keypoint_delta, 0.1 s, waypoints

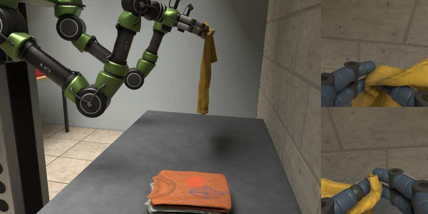R 141 -14 929, 92 35 -16, -17 0 -98, 0, tips 0 -7 143, 12 6 145, -12 7 145. L 212 -13 1257, 91 34 -23, -24 0 -97, 0, tips 0 4 141, 12 -8 144, -12 -8 144. Base. Camera 1268, 0 26 97, 100 -1 0

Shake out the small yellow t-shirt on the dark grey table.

R500428500500500499499500499t500516492i500488495m500486494 L499429500500498501500498501t500488494i500511495m500511495
